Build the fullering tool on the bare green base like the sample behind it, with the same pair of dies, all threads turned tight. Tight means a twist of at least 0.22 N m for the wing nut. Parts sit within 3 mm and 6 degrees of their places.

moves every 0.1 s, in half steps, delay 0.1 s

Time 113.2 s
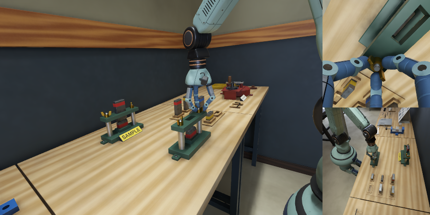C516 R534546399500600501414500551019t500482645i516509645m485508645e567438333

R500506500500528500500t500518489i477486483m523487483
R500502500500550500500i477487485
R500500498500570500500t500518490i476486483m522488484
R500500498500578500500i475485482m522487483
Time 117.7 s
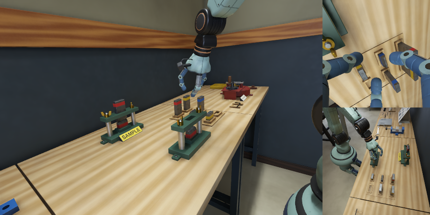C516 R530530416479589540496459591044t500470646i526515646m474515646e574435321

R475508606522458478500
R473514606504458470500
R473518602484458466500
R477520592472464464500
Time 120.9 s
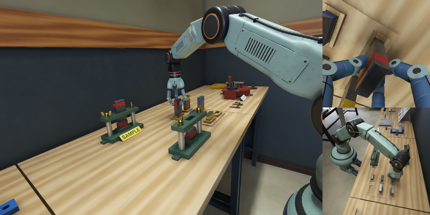C516 R518556463500600500422499562011t500478646i506507641m495507641e550477384

R502434454t500528484i490482489m511482488
R503430426i491482489m510482489
R505432408
R507438400i492482490m509481489
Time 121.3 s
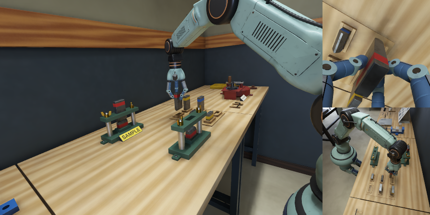C516 R519545451499600501422499562011t500478646i506507641m494507641e552466375

R505442396
R505446394i493481491m508481490
R505448394
R505450394i494481491m507481490
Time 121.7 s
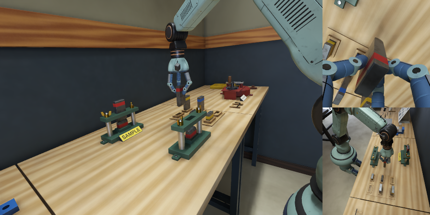C516 R519533429499600501422499562011t500478646i506507642m494507642e557449356

R505454390
R507462390i496481491m505481491
R505468388i497481492m504481492
R505482392
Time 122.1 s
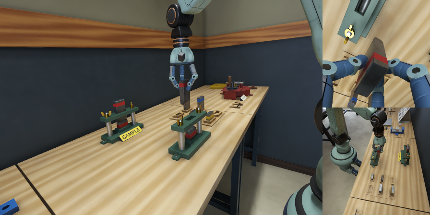C516 R521525405499600501422499562011t500478646i506507642m494507642e564439336

R505504404i498481493m503481492
R503518430
R500524464
R500522490
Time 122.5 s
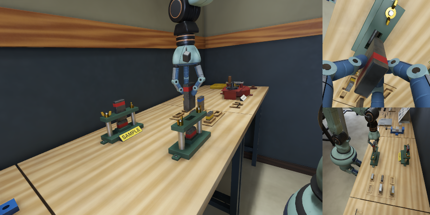C516 R521527386499600501422499562011t500478646i507506642m494506642e572435323

R500514498i499482494m502481493
R500504500
hold
hold
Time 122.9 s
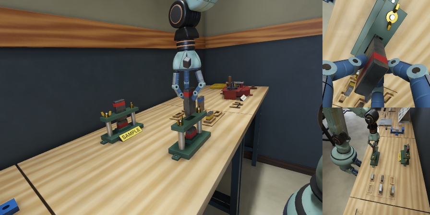C516 R521531386499600500422499562011t500478646i507506642m494507642e572435324

R500496500
hold
R500498500
R500502500500502500500t500528483i499483494m501482493
R500506500
R500506502
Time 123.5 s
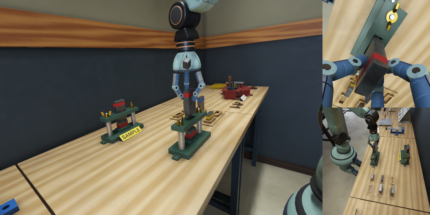C516 R521532386499600501423499563011t500478646i507506642m494507642e572435324

R500506502500500502500
R500506500
R502506498
R502506498
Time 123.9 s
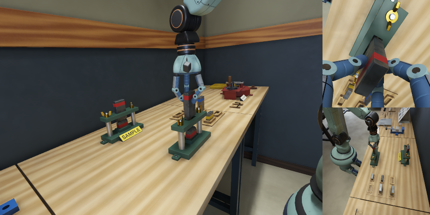C516 R521534386498600501423498563011t500478646i507506642m494507642e571435324

R500506500
R500506500t500529482i499482494
R500504500
hold
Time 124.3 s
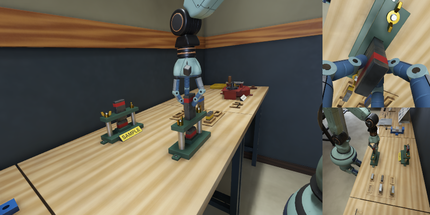C516 R521536386498600501423498563011t500478646i507506642m494507642e571436325

hold
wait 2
R500516500
R500534500498500498500
R500534500t500526487i483488485m517487485
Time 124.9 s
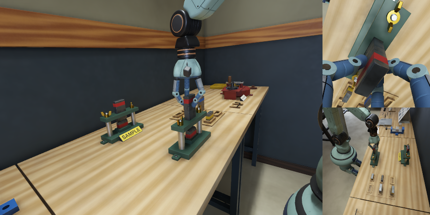C516 R521538386498600501423498563011t500478646i507506642m494506642e570436326

R500526500500500500500t500520491i486490489m513490489
R502512498t500507497i496496497m504496497
Rt500499500i502500501m498500501
Rt500497500i504501501m496501501
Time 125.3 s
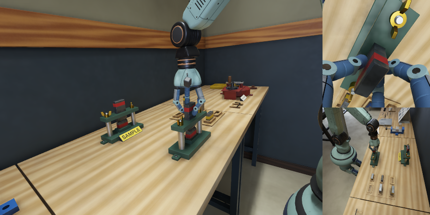C516 R521544386499600500423499563012t500477646i506507642m494507642e568436328

R500500500t500496500i505502501m495502501
Rt500491500i516507503m484507503
Ri516506503m484506503
Rt500498500i512505503m488505503
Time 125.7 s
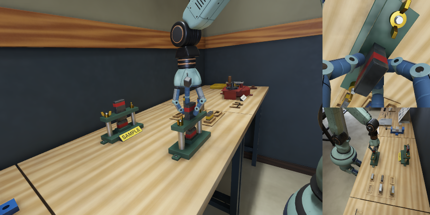C516 R521544386499600500423499563025t500471646i513510643m487510643e568437328

Rt500502500m494502501
Rt500503500i503501501m497501501
hold
hold
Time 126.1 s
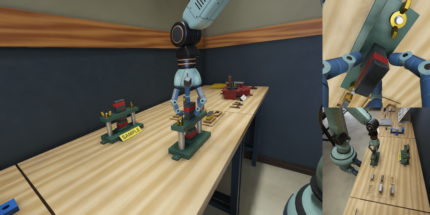C516 R521544386499600500423499563043t500469646i525515646m475515646e568437328

R500474500
R500448500
R502436500502500504500
R504434496508500508500
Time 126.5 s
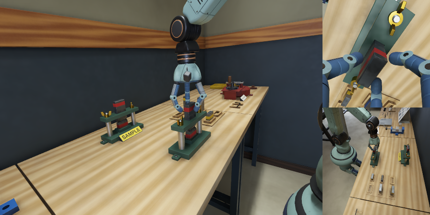C516 R521537386498600500423499563043t500470646i526515646m475515646e571435325

R512432486520500516500
R520434476532500526500
R528440468538502532500
R532446464538500534500
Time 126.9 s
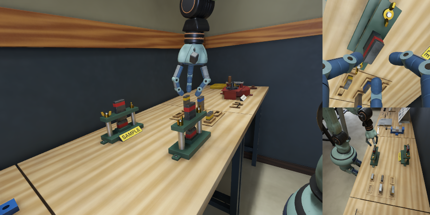C516 R523524384486598515424480562043t500470646i526515646m475515646e583433311

R532450466538500534500
R528452468536500530500
R522458474528500524500
R514468484518500516500
